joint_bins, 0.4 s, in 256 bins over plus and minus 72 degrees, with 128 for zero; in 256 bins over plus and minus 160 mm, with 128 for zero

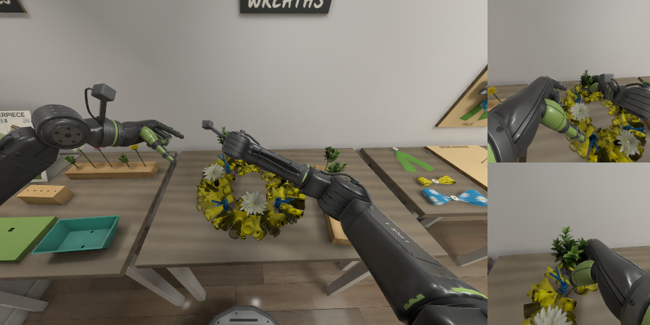R joints 70 6 -69 80 19 -76 102, 637 72 145, 35 42 -84, 89 -43 15, 0, tips 21 42 123, 19 56 124, 6 44 75, -10 40 66, -22 39 60. L joints 66 68 -46 116 84 -58 67, 492 197 267, 6 -70 -71, -100 -9 0, 72, tips 15 12 123, 15 -105 124, 6 -43 75, -10 -40 66, -21 -39 59. Torso joints 407. Base. Camera 108 2 544, 75 0 -66, 0 -100 0

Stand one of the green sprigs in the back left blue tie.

127 129 127 129 126 129 129 0 128 128 128 128 128 128 128 128 128 128 128 128 128 128 128 128 128 128 128 128 128 128 191 128 128 128 128 128 128 128 128 128 128 128 128 128 128 128 128 128 128 128
